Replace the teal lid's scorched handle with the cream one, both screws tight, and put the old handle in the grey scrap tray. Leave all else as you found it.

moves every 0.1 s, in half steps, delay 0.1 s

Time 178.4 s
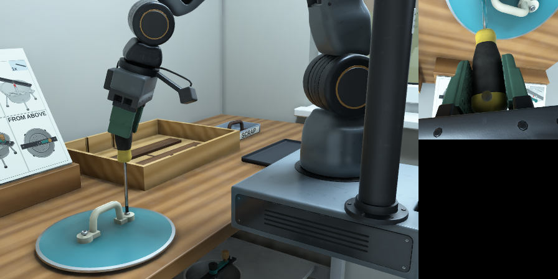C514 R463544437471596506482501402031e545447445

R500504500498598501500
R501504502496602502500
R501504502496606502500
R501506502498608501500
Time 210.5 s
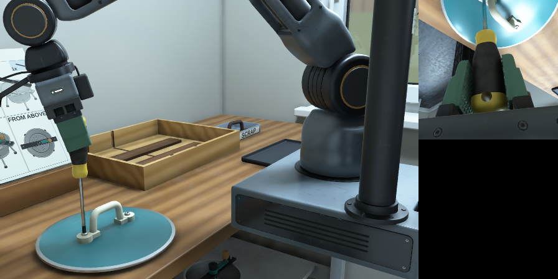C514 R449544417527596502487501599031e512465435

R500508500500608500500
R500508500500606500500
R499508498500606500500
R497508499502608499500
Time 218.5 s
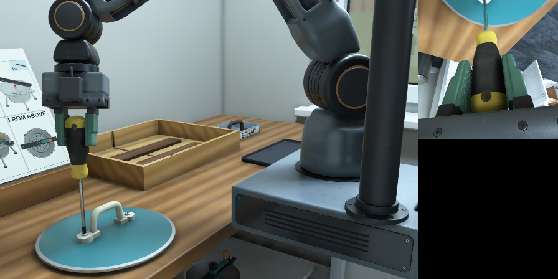C514 R449545416501596473600501507031e522457442

hold
R500516500500514500500
R500516500500526500500
R499516498499540498500
R499516498499548498500
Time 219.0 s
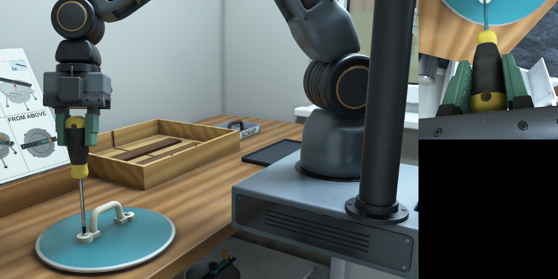C514 R449545416499596473600501499031e523456442

R499516498499542498500
R500516500499534498500
R500516500502522499500
hold
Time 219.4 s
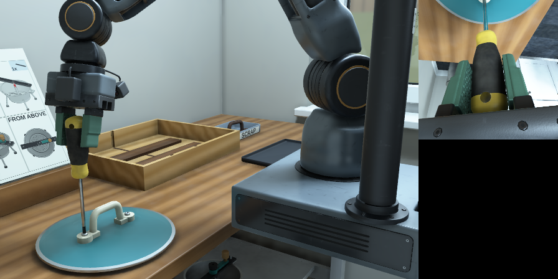C514 R448545416491596474596501471032e525455442

hold
hold
R500512500499502498505
R500506500499500498500
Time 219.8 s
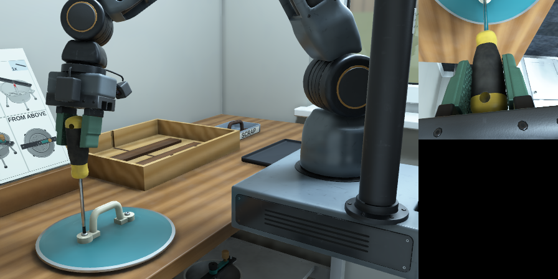C514 R448545416491596475596501470032e525455442

R502488499500498500500
R503468501502494499500
R508446507
R516440519
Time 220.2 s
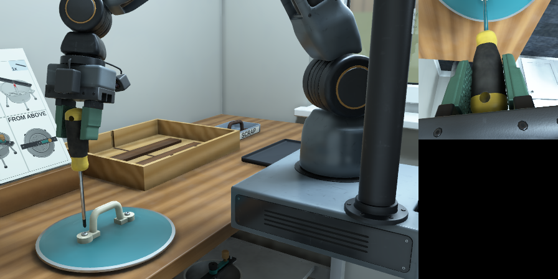C514 R449540417492596475596500473032e527454442

R533452537502502499500
R549468556503504496500
R563484571503506496500
R571496583504508498500
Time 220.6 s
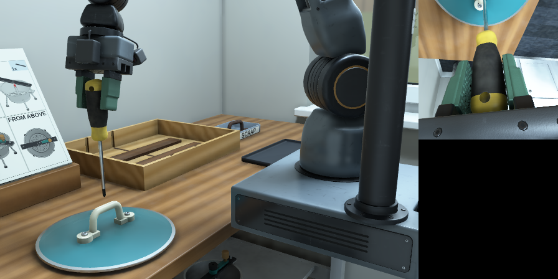C514 R457531426493597476596500471032e536450445

R577502589505508497500
R578502591504508495500
R575502590504508495500
R577502589506508495500
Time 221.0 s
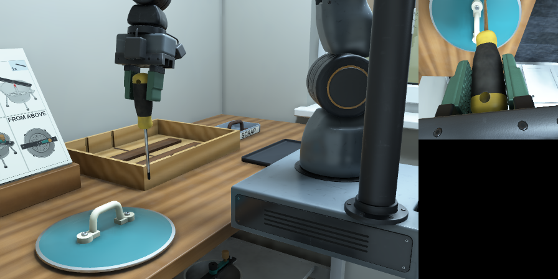C514 R476531447493598479594499465032e555446449

R579502590506508495500
R578502591505506497500
R578502591505506497500
R577502589506508495500
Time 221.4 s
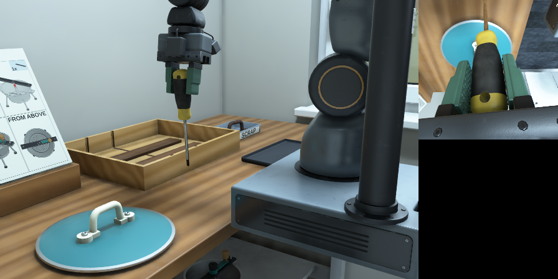C514 R493531467494598482591498460032e567445447

R578502591506508495500
R578502591504508495500
R580502591505508497500
R578502591507508496500
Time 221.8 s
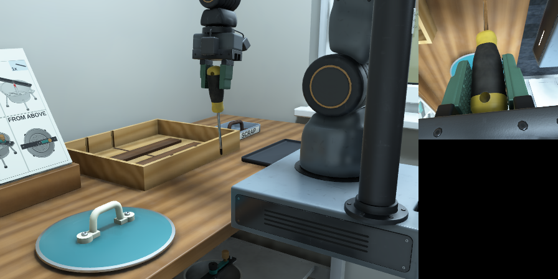C514 R510531486495599486589498454032e569446442

R577500589506508495500
R578502591506508495500
R580502591506508495500
R580500591505508497500
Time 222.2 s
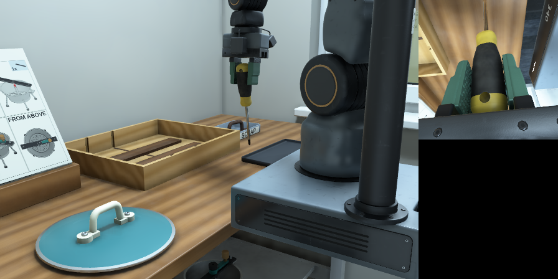C514 R524532503496599489586498449032e567446442

R580502591505508497500
R578502591506508495500
R578502591506508495500
R578502591505506497500
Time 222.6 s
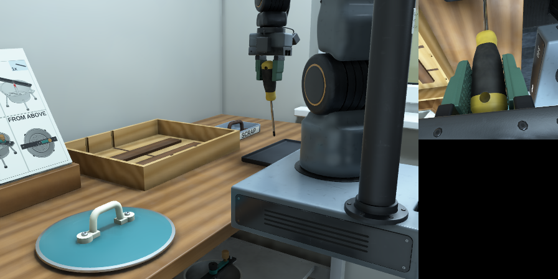C514 R541532522497600493583498444032e562445450

R580502591505506497500
R580502591507508496500
R578502591507508496500
R576506587505508497500
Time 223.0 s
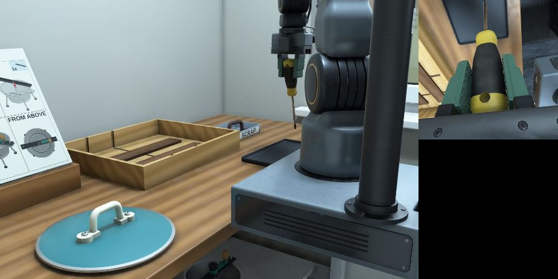C514 R558532542498600497580499440032e561447464

R565516575504506498500
R551528560504504498500
R531546538504504498500
R515560521
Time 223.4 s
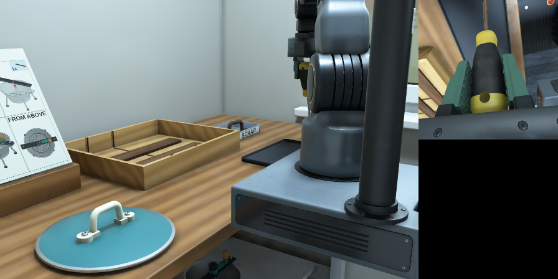C514 R572539557499600499577500436032e565452481

R507562510
R502556504502500499500
R498544501
R497530499
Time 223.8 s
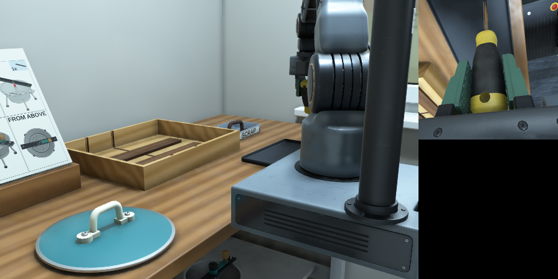C514 R572551558500600500577500436032e566455487

R500518500
R500510500
R495508494
R487512484
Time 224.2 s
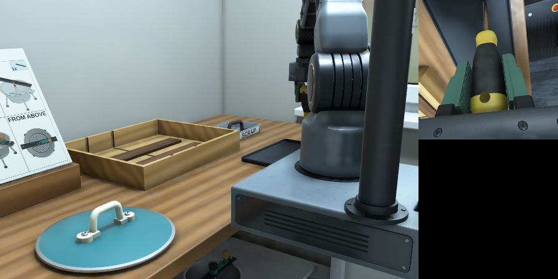C514 R572553557500600500577500436032e565455487

R477518473
R469524466
R463530458
R460538453
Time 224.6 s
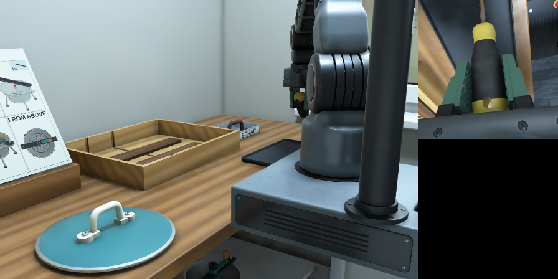C514 R566558550500600500576500436032e563454484

R460546453
R462552456
R467558461
R471560465
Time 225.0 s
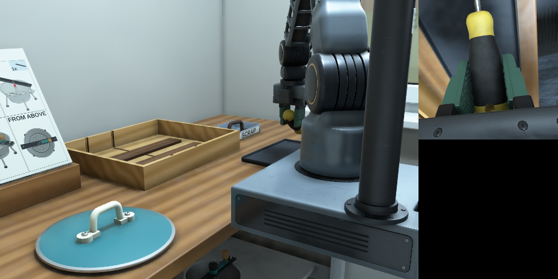C514 R558567541501600500576500436032e561454484

R477560473499498503500
R480558479
R486552485
R489548488
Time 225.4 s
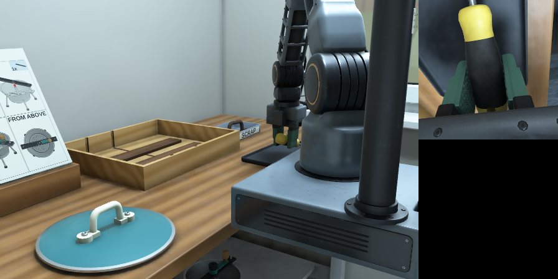C514 R553582535500600500577500436032e557459492

R494540492
R495530496
R499516498
hold
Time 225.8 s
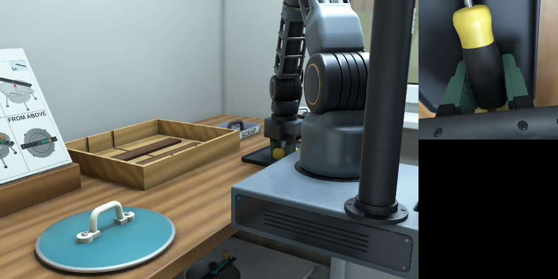C514 R552588534500600500577500436032e556462497

hold
hold
R500504500
R499508498
hold
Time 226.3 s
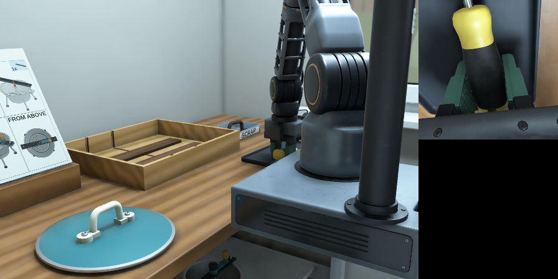C514 R552589534500600500577500436032e556462497

hold
R498502501500500500510
hold
hold
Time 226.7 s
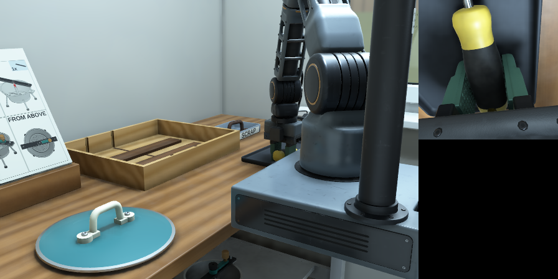C514 R552589534500600500577500436032e556463498

hold
hold
hold
R500494500500500500510
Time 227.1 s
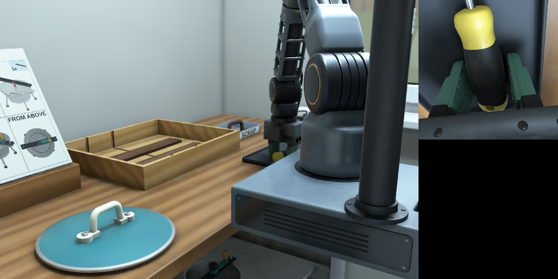C514 R552589534500600500577500436042e556463498

R500484500
R500466500
R500450500503502501500
R500434500508502503500
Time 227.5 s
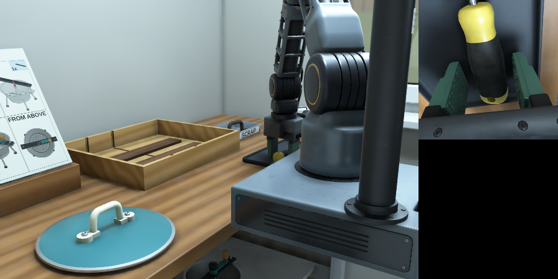C514 R552586534500600500577500436052e556461495

R500422500514500502500
R500412504523500502500
R498410505530500502500
R500416504531500504500
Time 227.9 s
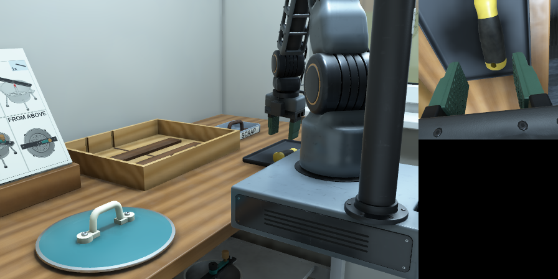C514 R552569534499599511576508436052e559451478

R500428504527500504500
R500450504520500503500
R499472503512500501500
R499488503506500499500
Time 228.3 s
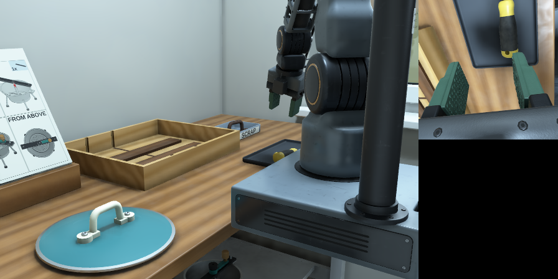C514 R552553535496595531576523439052e561446460

hold
R500500500
hold
hold
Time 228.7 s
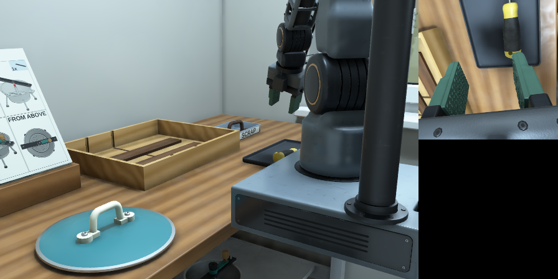C514 R552552536496594534576525440052e561446458

hold
hold
hold
hold
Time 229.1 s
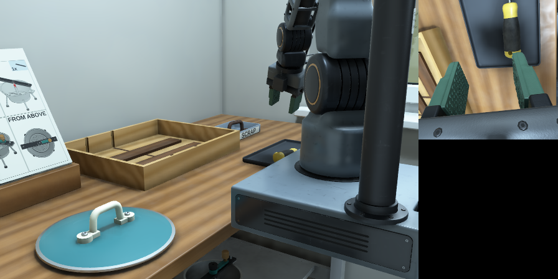C514 R552552536496594534576525440052e561446458

hold
hold
hold
hold
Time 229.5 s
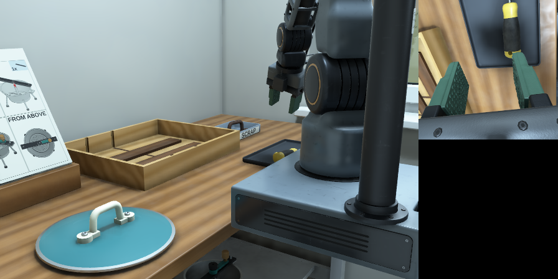C514 R552552536496594534576525440052e561446458

done
